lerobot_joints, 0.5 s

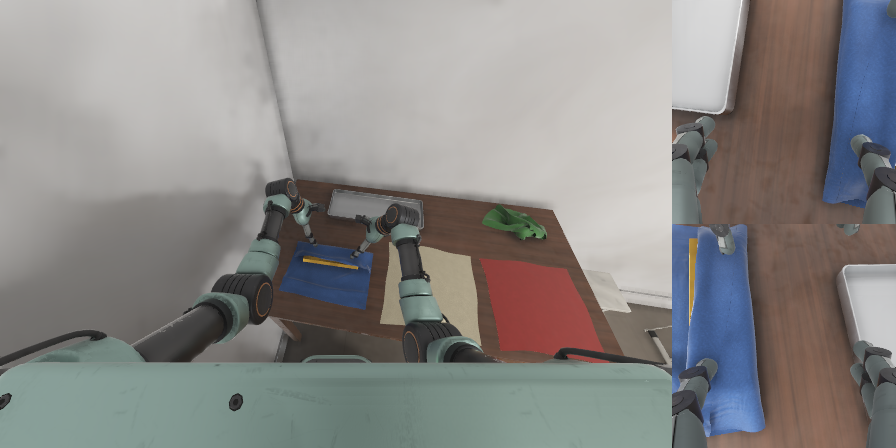R joints 14 -8 83 18 -81 13, 553 -78 861, 26 44 -86, 95 -25 15, 126, tips 0 -73 146, 12 72 147, -12 72 147. L joints 31 -9 60 14 -83 -4, 604 70 862, 12 -38 -92, -98 10 -17, 126, tips 0 73 145, 12 -72 147, -12 -72 147. Torso joints 807. Base. Head 0 55. Camera 126 0 1558, 57 0 -82, 0 -100 0
{"right_j1.pos": 13.7, "right_j2.pos": -8.4, "right_j3.pos": 83.0, "right_j4.pos": 17.9, "right_j5.pos": -80.7, "right_j6.pos": 12.9, "right_grip.pos": 100, "right_thumb_x.pos": 0.0, "right_thumb_y.pos": -72.9, "right_thumb_z.pos": 145.7, "right_index_x.pos": 11.5, "right_index_y.pos": 72.3, "right_index_z.pos": 146.6, "right_middle_x.pos": -11.5, "right_middle_y.pos": 72.1, "right_middle_z.pos": 146.6, "left_j1.pos": 31.2, "left_j2.pos": -9.0, "left_j3.pos": 59.9, "left_j4.pos": 13.9, "left_j5.pos": -82.8, "left_j6.pos": -4.4, "left_grip.pos": 100, "left_thumb_x.pos": 0.0, "left_thumb_y.pos": 72.9, "left_thumb_z.pos": 145.3, "left_index_x.pos": 11.5, "left_index_y.pos": -72.2, "left_index_z.pos": 146.6, "left_middle_x.pos": -11.5, "left_middle_y.pos": -72.0, "left_middle_z.pos": 146.8, "t1.pos": 807.5, "forward.pos": 0.0, "left.pos": 0.0, "turn_left.pos": 0.0, "pan.pos": 0.1, "tilt.pos": 54.9}

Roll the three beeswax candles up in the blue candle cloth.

{"right_j1.pos": 13.9, "right_j2.pos": -8.0, "right_j3.pos": 81.3, "right_j4.pos": 18.5, "right_j5.pos": -79.4, "right_j6.pos": 11.9, "right_grip.pos": 100, "right_thumb_x.pos": 0.0, "right_thumb_y.pos": -72.8, "right_thumb_z.pos": 145.8, "right_index_x.pos": 11.5, "right_index_y.pos": 72.2, "right_index_z.pos": 146.7, "right_middle_x.pos": -11.5, "right_middle_y.pos": 72.0, "right_middle_z.pos": 146.7, "left_j1.pos": 32.0, "left_j2.pos": -8.7, "left_j3.pos": 56.8, "left_j4.pos": 14.4, "left_j5.pos": -81.1, "left_j6.pos": -4.8, "left_grip.pos": 100, "left_thumb_x.pos": 0.0, "left_thumb_y.pos": 73.6, "left_thumb_z.pos": 145.8, "left_index_x.pos": 11.5, "left_index_y.pos": -72.3, "left_index_z.pos": 146.6, "left_middle_x.pos": -11.5, "left_middle_y.pos": -71.9, "left_middle_z.pos": 146.9, "t1.pos": 807.5, "forward.pos": 0.0, "left.pos": 0.0, "turn_left.pos": 0.0, "pan.pos": 0.1, "tilt.pos": 54.9}
